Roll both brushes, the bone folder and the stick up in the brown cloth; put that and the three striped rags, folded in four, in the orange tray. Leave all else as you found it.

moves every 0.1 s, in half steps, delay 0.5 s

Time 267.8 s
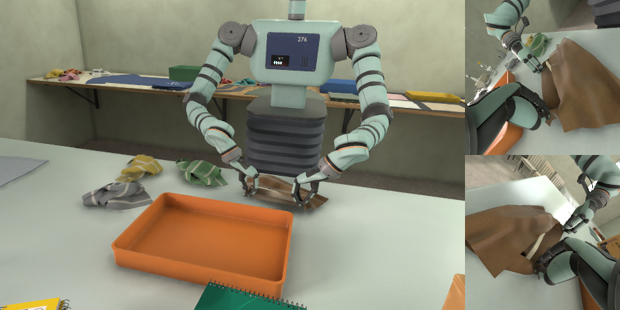C522 R513612460501600499588499453000t513538602i517548605m503545604e464560535 L551606437500600499597500474000t512462602i517453605m502455604e616555486

hold
hold
hold
hold
hold
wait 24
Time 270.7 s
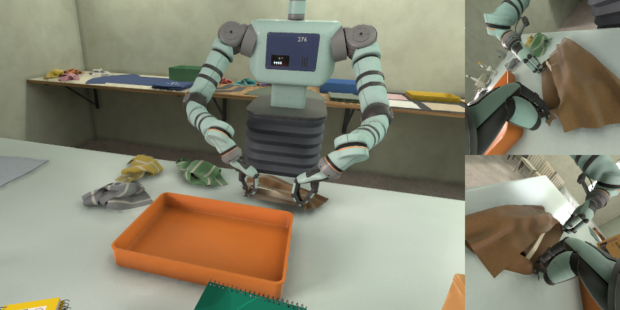C522 R513612460501600499588499453000t513538602i518548605m503544604e464560535 L551606437500600499597500474000t512462602i517453605m502455604e616555486

hold
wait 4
R498496501
R497486497500496500500
R496478495500494500500 L501496502502498499500
R497476493500492500500t504525486 L501496502
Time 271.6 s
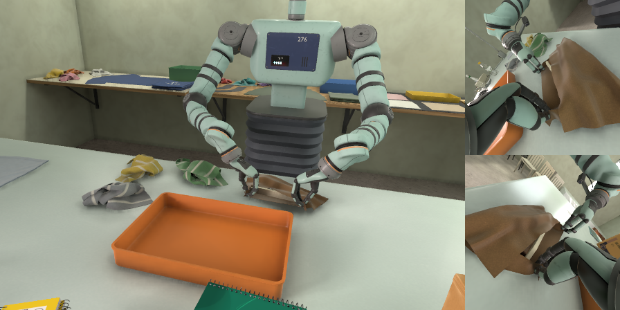C522 R513612460501600499588499453000t513538602i518548605m503544604e464560535 L551606437500600499597500474000t512462602i517453605m502455604e616555486

R495480487498490501500
R493486483500488500500 L501496502
R493488479500486500500i498477489
R491488473500486500500 L500496500
R492488471500486500500 L502496499
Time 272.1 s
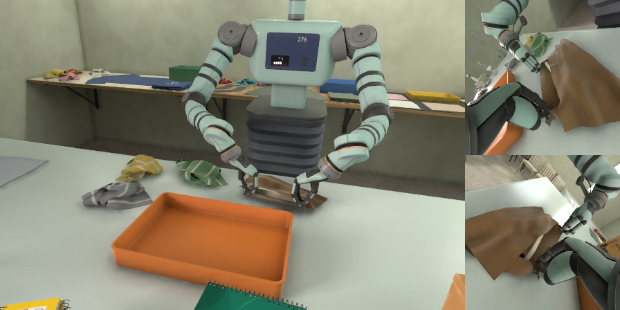C522 R513610459501600500589499455000t513538602i518548605m503544604e463558534 L551606436500600500597500475000t512462602i517453605m502455604e616555486

R493490473500486500500t503526485m501492496
R493492479500488500500
R497494486498492501500 L501496502
R498494494498496501500
Rm502492496
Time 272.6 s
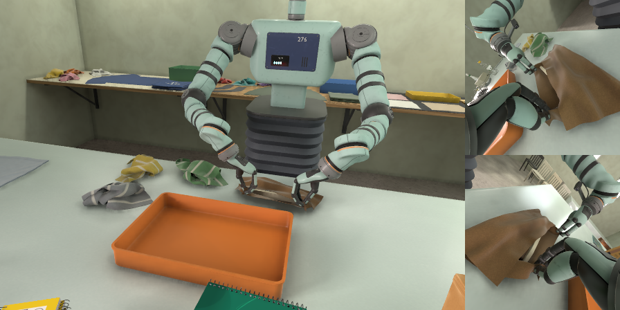C522 R511607454501600499593499464000t513538602i518548605m503544604e465554527 L551606436501600500597500475000t512462602i517453605m502455604e616555486

hold
hold
hold
hold
hold
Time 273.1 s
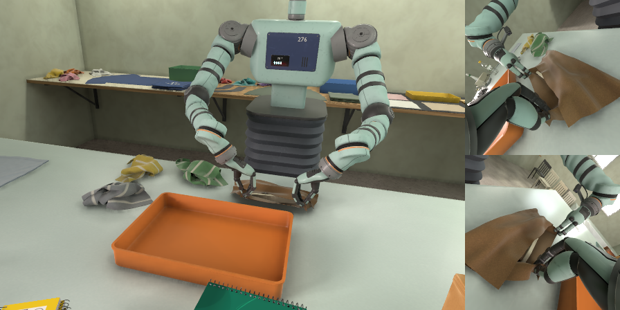C522 R509605447501600499597498475000t513539602i519547606m502544604e468551520 L552605436500600500597500475000t512462602i517453605m502455604e616555486

hold
hold
hold
hold
hold
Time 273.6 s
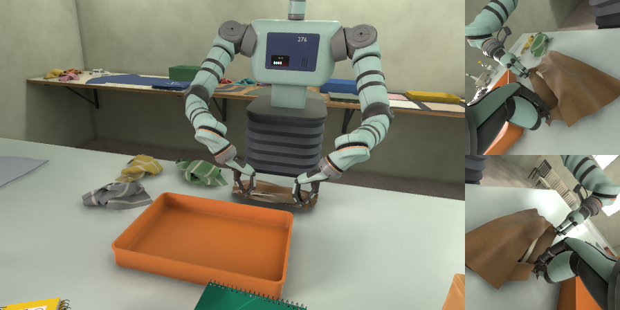C522 R509605447501600499597499475000t514539602i519547606m504544604e468551520 L552605436500600500597500475000t512462602i517453605m502455604e616555486

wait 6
R500494504 L500492504
R501490508 L501488508
R503484512 L503486514
R503482514 L504484516
R504480516 L505482517
R505480517 L503480518
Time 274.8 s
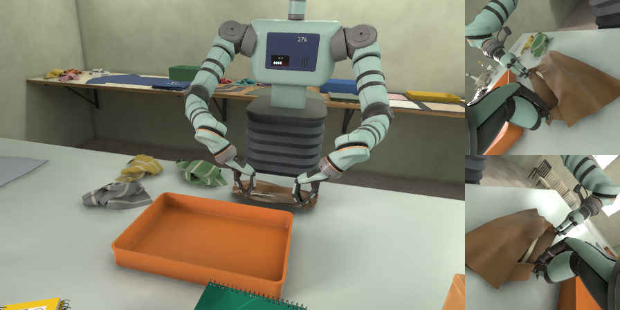C522 R509605447501600499597499475000t514539602i519547606m504544604e468551520 L552605436500600500597500475000t512462602i517453605m502455604e616555486

R505480517 L503482518
R505482517 L504482520
R503484518 L506484519
R504484520 L505486517
R506486519 L506486519501500502500
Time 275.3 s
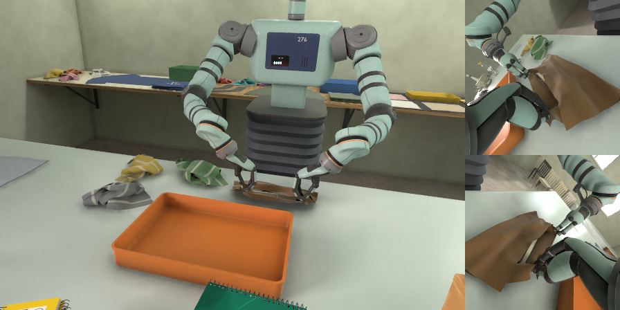C522 R510602450501600499597499474000t514539602i519547606m504544604e465551523 L552603438501600500597499475000t512462602i517453605m502455604e619556488

R505488522 L505488522
R505488524 L505488524
R505488524 L508488525
R505490522 L507490523
R506490519 L504492520
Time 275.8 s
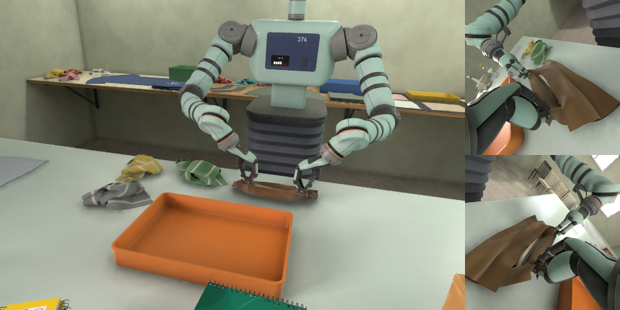C522 R511598455501600499597499474000t514539602i519547606m504544604e461551526 L553598444500600500597499475000t512462602i517453605m502455604e623557489

R505492517 L504492516
R503494512 L503494512
R500496506 L500496506
hold
L501496502
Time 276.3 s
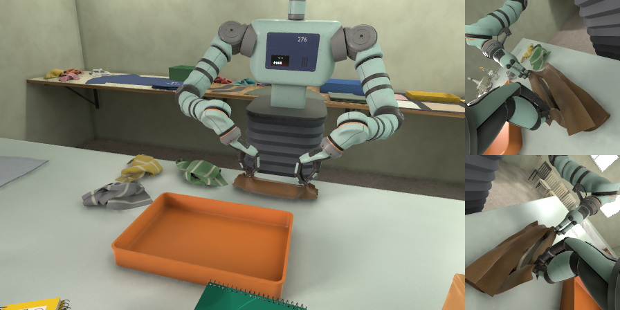C522 R512595460501600499597499474000t514539602i519547606m504544604e458552530 L555596449500600500597500475000t512462602i517453605m502455604e628558492

hold
hold
hold
hold
hold
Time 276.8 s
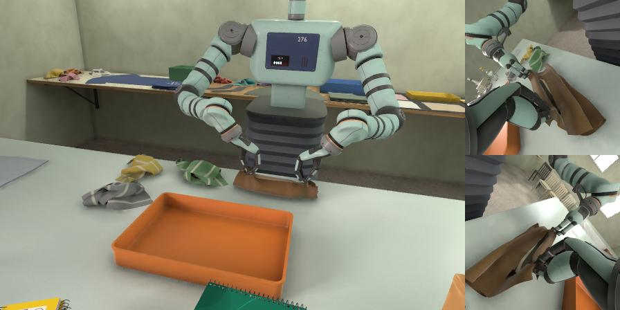C522 R513594463501600499597498475000t514539602i519547606m504544604e457552531 L555595452500600500597500475000t512462602i517453605m502455604e629558493

hold
hold
hold
hold
hold
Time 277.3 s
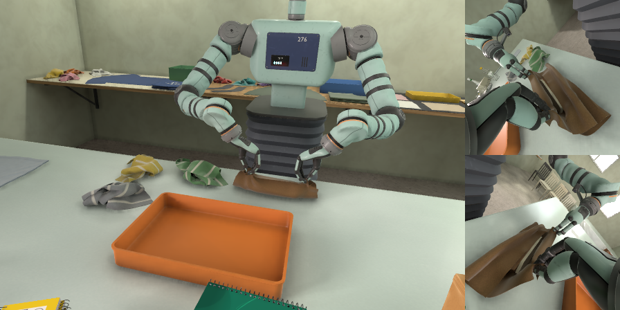C522 R513594463501600499597498475000t514539602i519547606m504544604e457552531 L556595452500600500597500475000t512462602i517453605m502455604e630558493

hold
hold
hold
hold
hold
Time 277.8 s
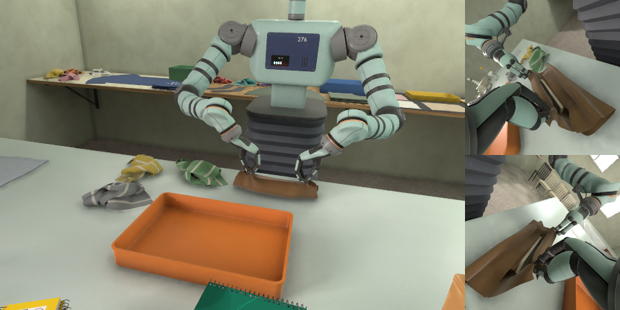C522 R513594463501600499597498475000t514539602i519547606m504544604e457552531 L556595452500600500597500475000t512462602i517453605m502455604e630558493

hold
hold
hold
hold
hold
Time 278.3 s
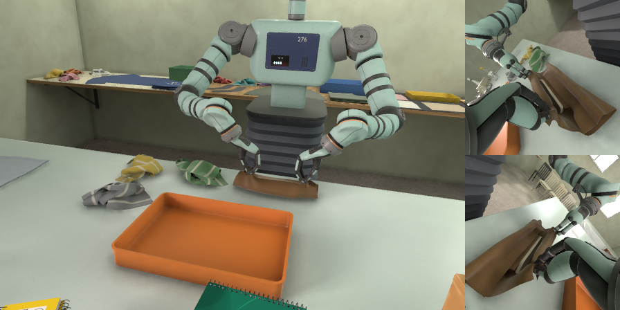C522 R513595463501600499597498475000t514539602i519547606m504544604e457552531 L555595452500600500597500475000t512462602i517453605m502455604e630558493

hold
hold
hold
hold
hold
